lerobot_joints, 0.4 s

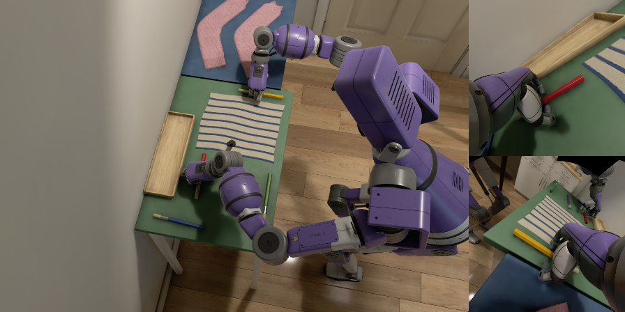R joints 78 54 -34 76 98 -92 -80, 511 -317 -5, 0 0 -100, -2 100 0, 15, tips 17 26 106, 17 68 107, 6 44 74, -10 41 66. L joints 108 25 -85 84 40 -72 70, 649 63 -5, 1 0 -100, -100 -9 -1, 16, tips 17 -25 106, 17 -69 107, 6 -43 74, -11 -40 66. Torso joints 306. Base. Camera 385 613 1402, 11 -42 -90, -98 -21 -2
{"right_j1.pos": 78.0, "right_j2.pos": 53.6, "right_j3.pos": -34.4, "right_j4.pos": 76.1, "right_j5.pos": 98.1, "right_j6.pos": -92.2, "right_j7.pos": -80.0, "right_grip.pos": 16, "right_thumb_x.pos": 16.7, "right_thumb_y.pos": 25.8, "right_thumb_z.pos": 105.8, "right_index_x.pos": 17.3, "right_index_y.pos": 67.8, "right_index_z.pos": 106.6, "right_middle_x.pos": 6.4, "right_middle_y.pos": 43.6, "right_middle_z.pos": 74.2, "right_ring_x.pos": -10.1, "right_ring_y.pos": 40.7, "right_ring_z.pos": 65.8, "left_j1.pos": 107.9, "left_j2.pos": 25.3, "left_j3.pos": -84.5, "left_j4.pos": 84.5, "left_j5.pos": 40.4, "left_j6.pos": -72.0, "left_j7.pos": 70.4, "left_grip.pos": 16, "left_thumb_x.pos": 16.9, "left_thumb_y.pos": -25.3, "left_thumb_z.pos": 106.0, "left_index_x.pos": 17.2, "left_index_y.pos": -68.8, "left_index_z.pos": 107.0, "left_middle_x.pos": 6.2, "left_middle_y.pos": -43.3, "left_middle_z.pos": 74.3, "left_ring_x.pos": -10.5, "left_ring_y.pos": -40.0, "left_ring_z.pos": 65.6, "t1.pos": 305.5, "forward.pos": 0.0, "left.pos": 0.0, "turn_left.pos": 0.0}

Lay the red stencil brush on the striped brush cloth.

{"right_j1.pos": 78.0, "right_j2.pos": 53.7, "right_j3.pos": -34.5, "right_j4.pos": 76.3, "right_j5.pos": 98.0, "right_j6.pos": -92.2, "right_j7.pos": -79.8, "right_grip.pos": 15, "right_thumb_x.pos": 17.5, "right_thumb_y.pos": 28.2, "right_thumb_z.pos": 106.6, "right_index_x.pos": 17.1, "right_index_y.pos": 66.1, "right_index_z.pos": 108.3, "right_middle_x.pos": 6.3, "right_middle_y.pos": 43.6, "right_middle_z.pos": 74.1, "right_ring_x.pos": -10.1, "right_ring_y.pos": 40.7, "right_ring_z.pos": 65.1, "left_j1.pos": 107.9, "left_j2.pos": 25.3, "left_j3.pos": -84.6, "left_j4.pos": 84.5, "left_j5.pos": 40.6, "left_j6.pos": -72.2, "left_j7.pos": 70.2, "left_grip.pos": 13, "left_thumb_x.pos": 16.8, "left_thumb_y.pos": -28.2, "left_thumb_z.pos": 106.7, "left_index_x.pos": 17.0, "left_index_y.pos": -65.3, "left_index_z.pos": 108.1, "left_middle_x.pos": 6.1, "left_middle_y.pos": -44.1, "left_middle_z.pos": 74.1, "left_ring_x.pos": -10.5, "left_ring_y.pos": -40.0, "left_ring_z.pos": 65.5, "t1.pos": 305.4, "forward.pos": 0.0, "left.pos": 0.2, "turn_left.pos": 0.0}
